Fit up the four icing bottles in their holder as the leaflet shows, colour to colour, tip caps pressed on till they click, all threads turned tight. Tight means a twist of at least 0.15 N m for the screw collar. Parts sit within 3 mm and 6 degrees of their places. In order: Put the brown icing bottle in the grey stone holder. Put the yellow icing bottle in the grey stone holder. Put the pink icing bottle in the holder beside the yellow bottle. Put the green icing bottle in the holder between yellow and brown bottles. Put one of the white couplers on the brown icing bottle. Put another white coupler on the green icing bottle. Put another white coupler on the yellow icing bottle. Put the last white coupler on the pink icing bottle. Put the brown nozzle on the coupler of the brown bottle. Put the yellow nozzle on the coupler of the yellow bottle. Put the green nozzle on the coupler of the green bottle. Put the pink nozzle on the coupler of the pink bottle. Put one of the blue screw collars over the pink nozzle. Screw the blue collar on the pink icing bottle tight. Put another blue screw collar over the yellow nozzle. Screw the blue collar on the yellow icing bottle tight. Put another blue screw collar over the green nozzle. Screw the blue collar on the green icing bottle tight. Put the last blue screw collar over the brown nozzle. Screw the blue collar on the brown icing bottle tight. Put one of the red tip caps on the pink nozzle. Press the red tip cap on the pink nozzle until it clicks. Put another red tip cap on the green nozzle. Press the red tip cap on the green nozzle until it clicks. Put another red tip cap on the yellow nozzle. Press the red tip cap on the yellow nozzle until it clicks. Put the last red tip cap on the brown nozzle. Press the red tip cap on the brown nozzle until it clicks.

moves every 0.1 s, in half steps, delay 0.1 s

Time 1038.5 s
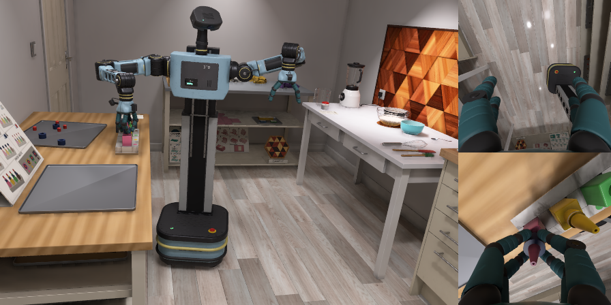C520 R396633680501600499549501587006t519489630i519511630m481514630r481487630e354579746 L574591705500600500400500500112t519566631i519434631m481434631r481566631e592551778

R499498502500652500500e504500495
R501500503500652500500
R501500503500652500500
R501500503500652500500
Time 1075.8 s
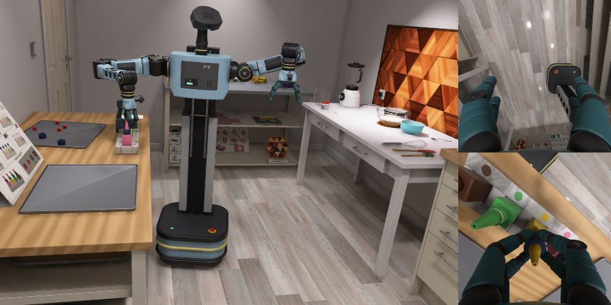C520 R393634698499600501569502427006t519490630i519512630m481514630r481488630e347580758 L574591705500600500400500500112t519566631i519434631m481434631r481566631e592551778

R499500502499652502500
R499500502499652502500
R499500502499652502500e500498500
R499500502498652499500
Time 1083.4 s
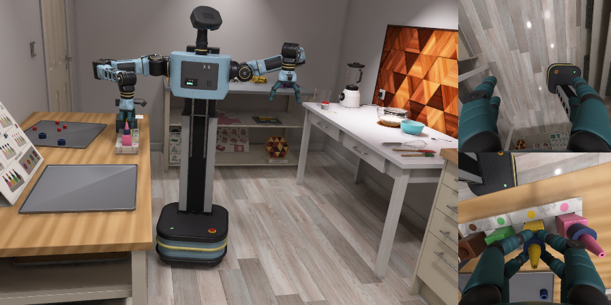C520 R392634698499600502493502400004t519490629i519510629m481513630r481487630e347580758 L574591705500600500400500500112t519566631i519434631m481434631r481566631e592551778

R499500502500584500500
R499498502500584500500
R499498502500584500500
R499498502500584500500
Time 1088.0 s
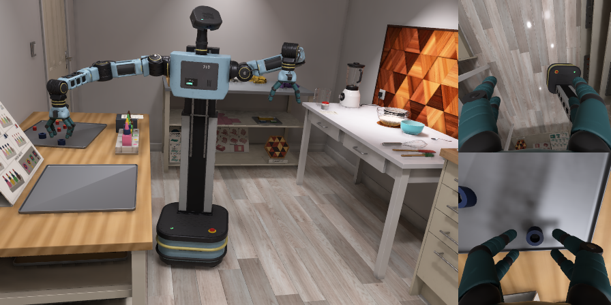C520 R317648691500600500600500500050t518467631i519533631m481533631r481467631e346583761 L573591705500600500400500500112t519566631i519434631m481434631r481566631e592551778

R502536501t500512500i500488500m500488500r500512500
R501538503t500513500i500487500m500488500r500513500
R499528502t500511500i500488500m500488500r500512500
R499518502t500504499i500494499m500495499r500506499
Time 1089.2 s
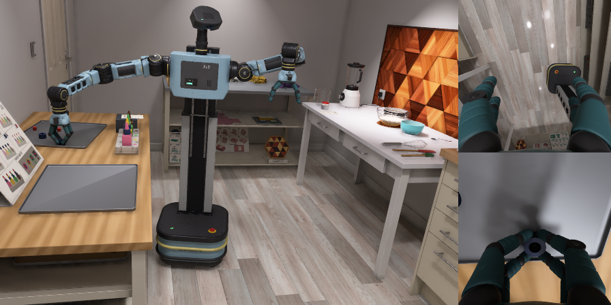C520 R317656691500600500600500500006t519490630i519512630m481512630r481489630e347585759 L573591705500600500400500500112t519566631i519434631m481434631r481566631e592551778

R565432521500482500500
R596422529500474500500
R622418537501464498500
R636416542501456498500
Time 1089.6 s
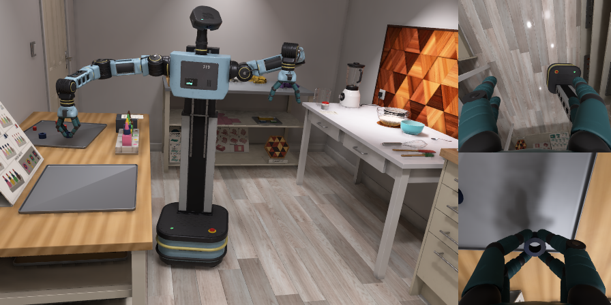C520 R328645693499600500599501510006t519490630i519512630m481512630r481489630e344581767 L573591705500600500400500500112t519566631i519434631m481434631r481566631e592551778

R642416542501450498500
R643416544503446499500
R644416542503446497500
R643418544503444497500
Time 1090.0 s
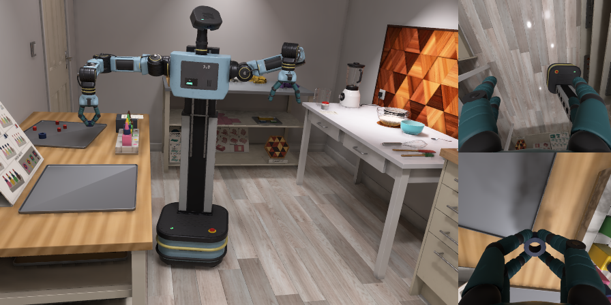C520 R351632700499600499593502537006t519490630i519512630m481512630r481489630e342575776 L573591705500600500400500500112t519566631i519434631m481434631r481566631e592550778

R642422542503446497500
R636430542503448499500
R626448539503456499500
R615466535501462498500e505504464
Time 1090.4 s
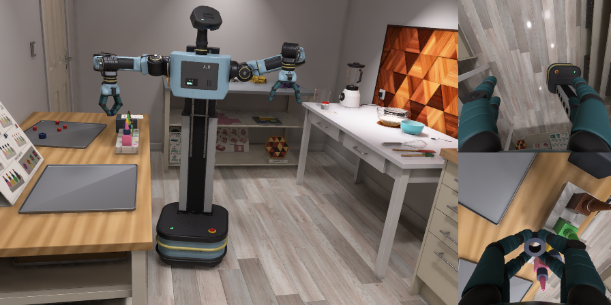C520 R374619706499600500578501563006t519490630i519512630m481512630r481489630e342574776 L573591705500600500400500500112t519566631i519434631m481434631r481566631e592550778

R600484530501470496500e506504462
R582496524501476496500e505502464
R559508519
R538514512501490498500
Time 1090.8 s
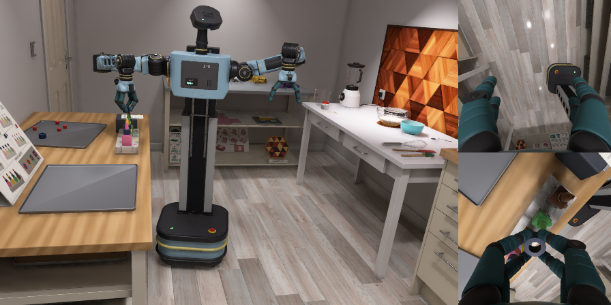C520 R390617711499600500566501575006t519490630i519512630m481512630r481489630e343575771 L574591705500600500400500500112t519566631i519434631m481434631r481566631e592550778

R518512508
R507508504
hold
hold
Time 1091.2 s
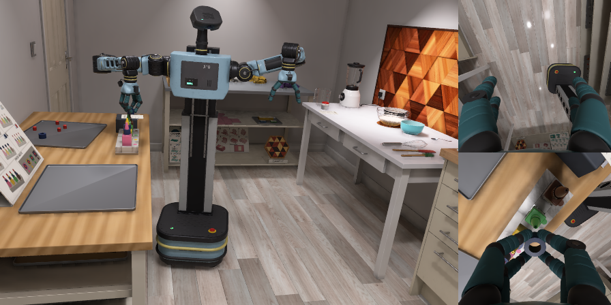C520 R393619712500600500564500577006t519490630i519512630m481512630r481489630e343575769 L574591705500600500400500500112t519566631i519434631m481434631r481566631e592550778

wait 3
Ri501487494m501489496r501512495
hold
hold
R487502515
R475506526502500501500
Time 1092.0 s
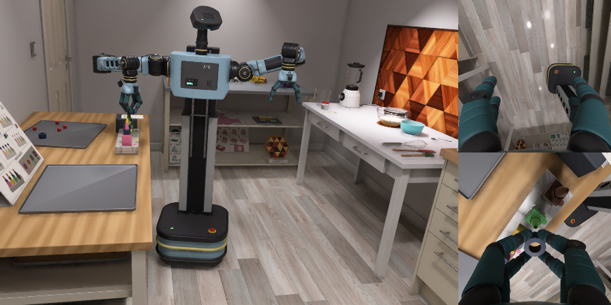C520 R393619712500600500564500577006t519490630i519512630m481512630r481489630e343575769 L574591705500600500400500500112t519566631i519434631m481434631r481566631e592550778

R474508527
R481512521
R491524510
R496538505
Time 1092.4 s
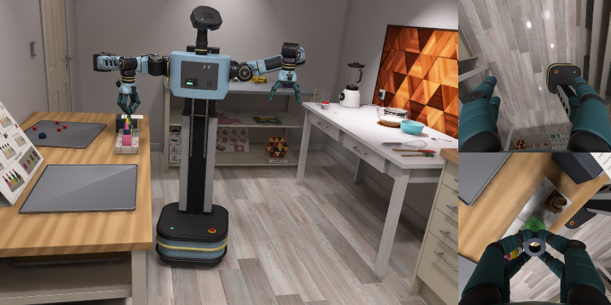C520 R390620715500600501564500577006t519490630i519512630m481512630r481489630e342574774 L573591705500600500400500500112t519566631i519434631m481434631r481566631e592551778

R499546502
R499546502
R499536502
R499526504
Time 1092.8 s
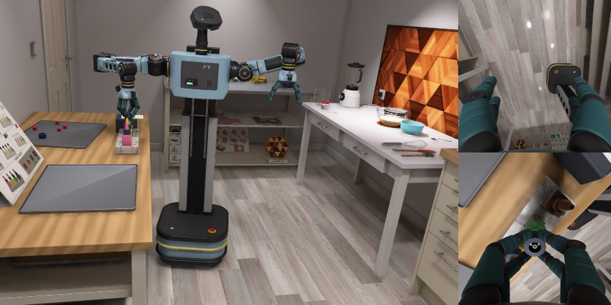C520 R389627715500600501564499577006t519490630i519512630m481512630r481489630e342575775 L574591705500600500400500500112t519566631i519434631m481434631r481566631e592550778

R499518502i501487494m501489496r501512495
R499514502i501487494m501489496r501512495
R499512502i501487494m501489496r501512495
R499510502i501487494m501489496r501512495
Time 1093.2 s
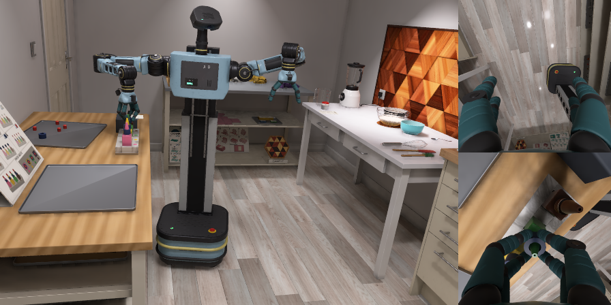C520 R389631715500600501564499577006t519490630i519512630m481512630r481489630e342575775 L574591705500600500400500500112t519566631i519434631m481434631r481566631e592550778

Ri501487494m501489495r501512495
Ri501487494m501489495r501512495
Ri502487494m502489495r502512495
Ri502487494m502489496r502512495
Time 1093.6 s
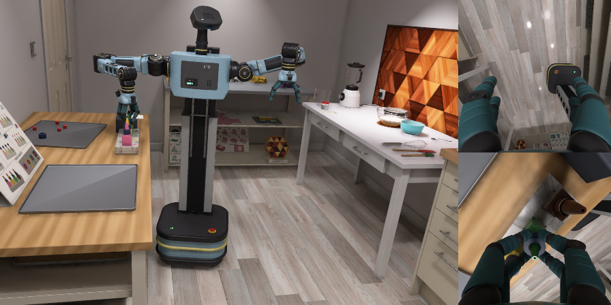C520 R389632715500600501564500577006t519490630i519511630m481512630r481489630e342575775 L574591705500600500400500500112t519566631i519434631m481434631r481566631e592550778

Ri502487494m502489496r502512495
Ri502487494m502489496r502512495
R499502502500516500500i502487494m502489496r502512495
R499502502500542500500i502487494m502489496r502512495
R499502502500578500500i502487494m502489495r502512495
R499502502500612500500i502487494m502489495r502512495
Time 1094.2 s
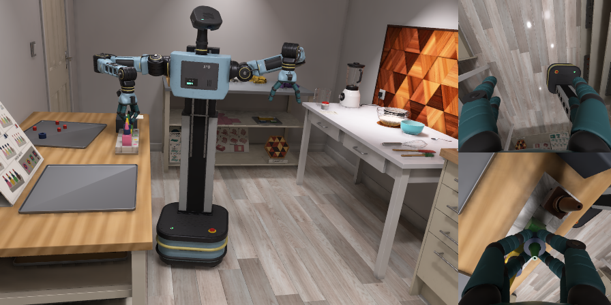C520 R389632715500600501573500568006t519490630i519511630m481512630r481489630e342575775 L574591705500600500400500500112t519566631i519434631m481434631r481566631e592550778

R499502502500636500500i502487494m502489495r502512495
R499504502500650500500t499506498i502487494m502489496r502512495
R499502502500654500500i502487494m502489496r502512495
R499502502500654500500i502488494m502489496r502512495
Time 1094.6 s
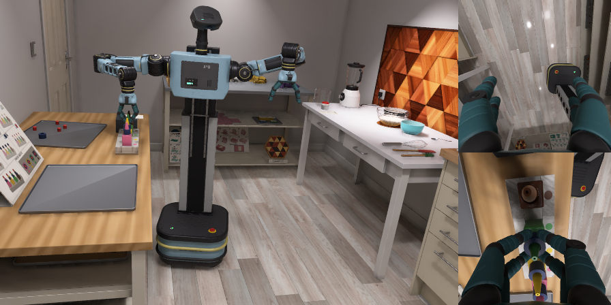C520 R389632715500600500600500501006t519489630i519511630m481512630r481489630e342575776 L574591705500600500400500500112t519566631i519434631m481434631r481566631e592550778

R499504502500654500500t499507497i502488494m502489495r502512495
R499504502501654498500i502488494m502489495r502512495
R499502502501656498500i502488494m502489495r502512495
R499502502500656500500i502488495m502490496r502512495
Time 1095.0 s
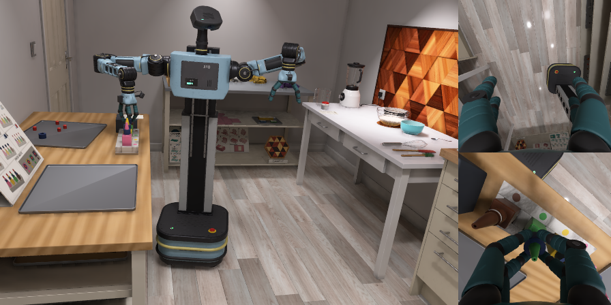C520 R389632715500600500565500424006t519489630i519511630m481512630r481489630e342575776 L574591705500600500400500500112t519566631i519434631m481434631r481566631e592550778

R499502502500656500500i502488495m502490496r502512495
R499502502500654500500i502488495m502489496r502512495
R499502502498654499500i502488495m502489496r502512495
R499502502498654499500i502488495m502489496r502512495
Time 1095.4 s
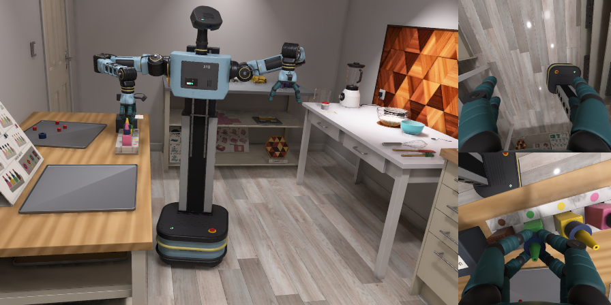C520 R389632716500600500483500401006t519489630i519511630m481512630r481489630e342575776 L574591705500600500400500500112t519566631i519434631m481434631r481566631e592550778

R499504502498654499500i502488495m502489496r502512495
R499504502500654500500i502487495m502489496r502512495
R499502502500654500500i502487495m502489496r502512495
R499502502500656500500i502487495m502489496r502512495
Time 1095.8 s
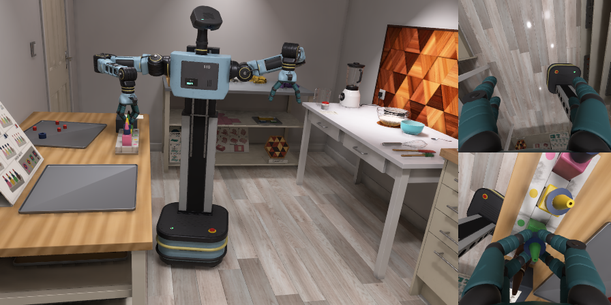C520 R389632716500600499414500449006t519490630i519511630m481512630r481489630e342575776 L574591705500600500400500500112t519566631i519434631m481434631r481566631e592550778

R499502502500656500500i502487494m502489495r502512495
R499504504500656500500i502488494m502489495r502512495
R499504504500628500500i502488494m502489495r502512495
R499502504500582500500i502488495m502489496r502512495
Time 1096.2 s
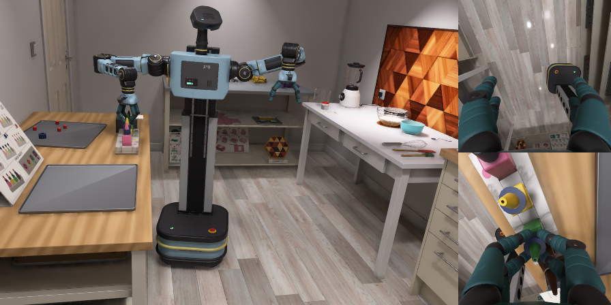C520 R389632715500600500406500533006t519489630i519511630m481512630r481489630e342576776 L574591705500600500400500500112t519566631i519434631m481434631r481566631e592550778

Ri502488495m502489496r502512495
R499502502i502488495m502489496r502512495
Ri502488495m502489496r502512495
Ri502488494m503489495r503512495
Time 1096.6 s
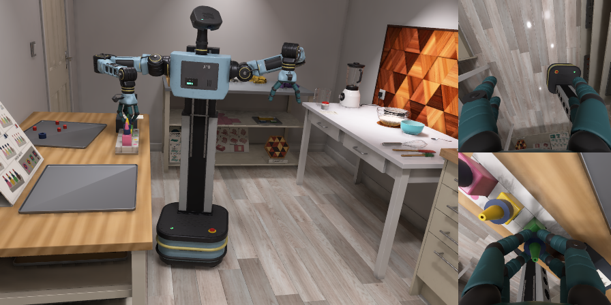C520 R389632716500600500417500556006t519490630i519511630m481512630r481489630e342576776 L574591705500600500400500500112t519566631i519434631m481434631r481566631e592550778

R499500502i503487494m503489495r503512495
Ri503487495m503489495r503512495
Ri503488495m503489496r503512495
Ri503488495m503489496r503512495
Ri503487495m503489496r503512495
R499500502i503487494m503489495r503512495
Ri503487494m503489495r503512495
Ri503487494m503489495r503512495
Rt499506498i503488495m503489496r503512496
R499500502500498500500t499503499i501494498m501495498r501506498
R499502502500494500500t500499500i500501500m500501500r500499500
R499502502500474500500t500498500i500502500m500502500r500498500
R499504502500442500500t500496500i500504500m500504500r500496500
